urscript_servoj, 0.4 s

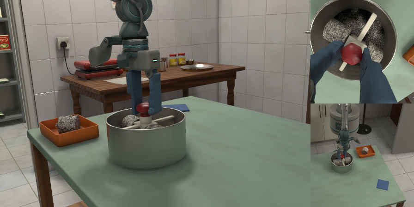R joints -11 52 85 -1 44 -31, 650 114 895, -1 -1 -100, -68 74 0, 42. Torso joints 246. Camera 577 -661 1101, 14 96 -24, 99 -16 -5
servoj([-0.1860, 0.9042, 1.4832, -0.0125, 0.7600, -0.5485])
rq_move(136)
set_torso([0.246])

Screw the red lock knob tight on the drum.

servoj([-0.1892, 0.9375, 1.4113, -0.0143, 0.7844, 0.4145])
rq_move(183)
